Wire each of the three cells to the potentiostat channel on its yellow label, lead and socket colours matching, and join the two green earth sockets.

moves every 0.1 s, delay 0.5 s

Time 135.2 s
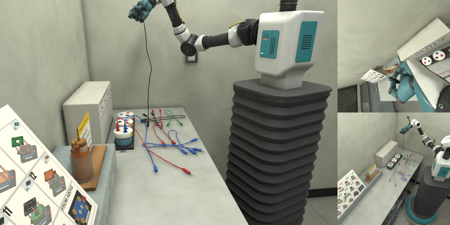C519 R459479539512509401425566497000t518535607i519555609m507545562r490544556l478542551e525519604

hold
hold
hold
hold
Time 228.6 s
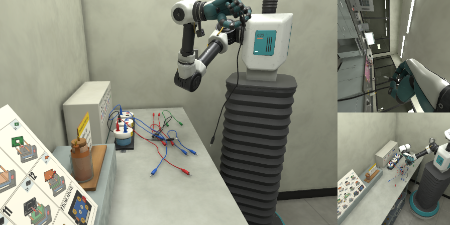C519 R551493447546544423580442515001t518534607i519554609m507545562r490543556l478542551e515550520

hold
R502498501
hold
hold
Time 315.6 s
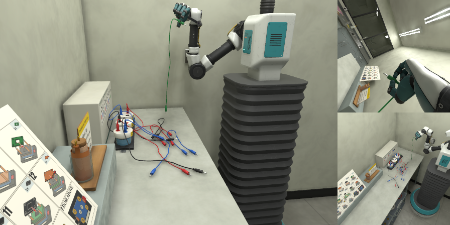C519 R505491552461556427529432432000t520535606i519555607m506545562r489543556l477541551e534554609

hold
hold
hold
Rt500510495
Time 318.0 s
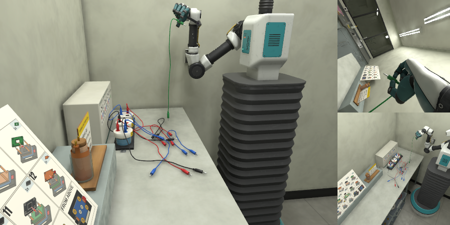C519 R505491554461557427529433432000t520535606i519555607m506545562r489543556l477541551e534554614

hold
hold
hold
hold
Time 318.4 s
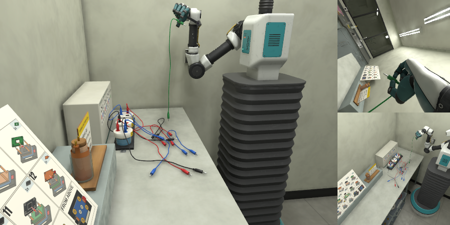C519 R505491554461557427529433432000t520535606i519555607m506545562r489543556l477541551e534554614

hold
hold
hold
hold
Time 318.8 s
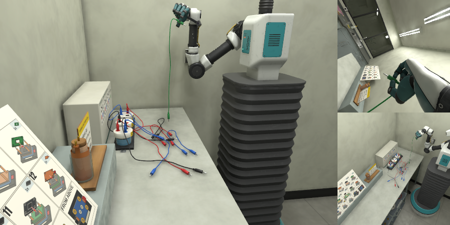C519 R505491554461557427529433432000t520535606i519555607m506545562r489543556l477541551e534554614

Rt499510496
hold
hold
hold
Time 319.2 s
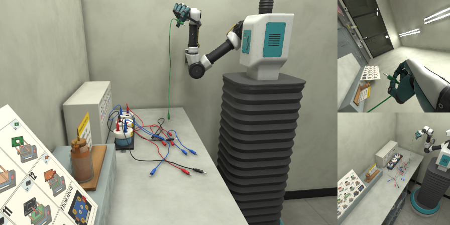C519 R505491554461557427529433432000t520535606i519555607m506545562r489543556l477541551e534554614

hold
hold
hold
hold
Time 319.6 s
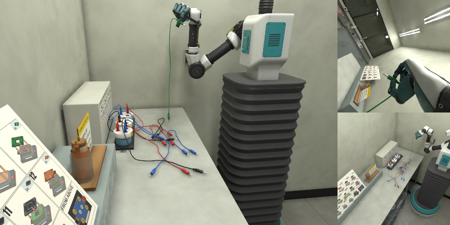C519 R505491554461557427529433432000t518535606i519556607m506545562r489543556l477541551e534554614

hold
hold
hold
hold
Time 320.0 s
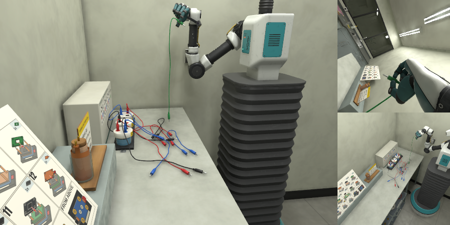C519 R505491554461557427529433432000t518535606i519556607m506545562r489543556l477541551e534554614

hold
hold
hold
hold
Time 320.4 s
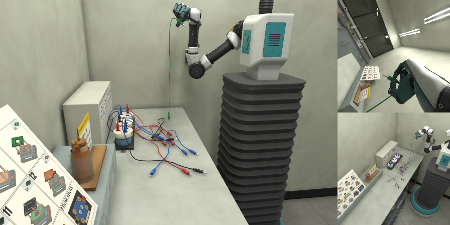C519 R505491554461557427529433432000t518535606i519556607m506545562r489543556l477541551e534554614

hold
hold
hold
R501501500501501501500
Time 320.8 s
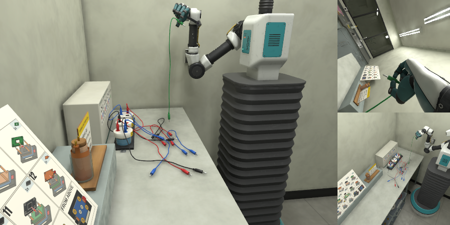C519 R505491554461557427529433432000t518535606i519556607m506545562r489543556l477541551e534554614

R499504501503502501500
R498508503504503502500
R497511504505503503500
R497514505507504504500
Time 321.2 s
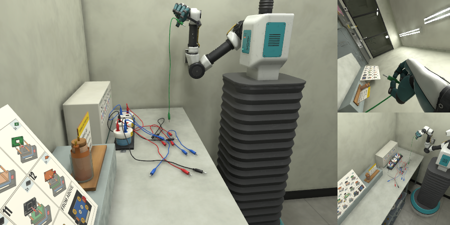C519 R505491554461557427529433432000t518535606i519556607m506545562r489543556l477541551e534554614

R496514506507504504500
R495515507508505504500
R494517508508505504500
R494519509508505504500
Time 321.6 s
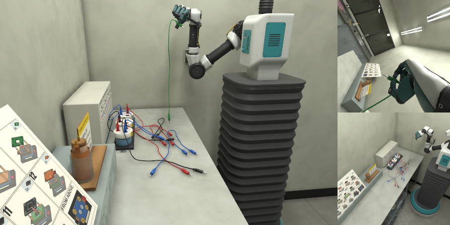C519 R503494555458559431529436429000t518535606i519556607m506545562r489543556l477541551e535555614

R493519510509506504500
R491519512509506505500
R491519512509506506500t502511494i503488492
R490519512508506506500t501510495i502489493
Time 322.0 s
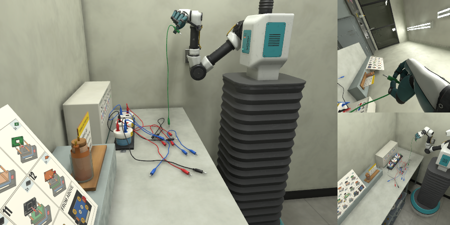C519 R501500559450563440527446421000t518535606i519556607m506545562r489543556l477541551e537557615

R489519512508506506500
R487519513508506507500t501510495
R486519514507506508500t502510495
R486519515507507509500
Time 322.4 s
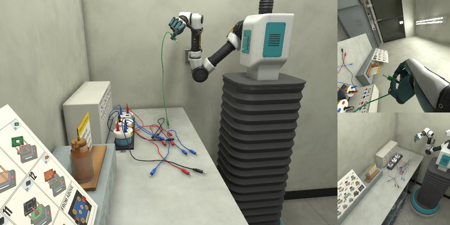C519 R496510565441566454523459412000t518535606i519556607m506545562r489543556l477541551e541561617

R486519516506508509500
R487519516506508510500
R487519517507508512500
R487520518508508513500
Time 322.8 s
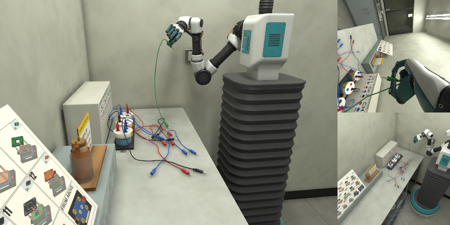C519 R491518571432564465519469407000t517535606i524555607m506545562r489543556l477541551e544564617

R486520519509508513500t504510495i498489492
R486520519509507512500
R486519518509506512500
R485520516510506511500i502490494
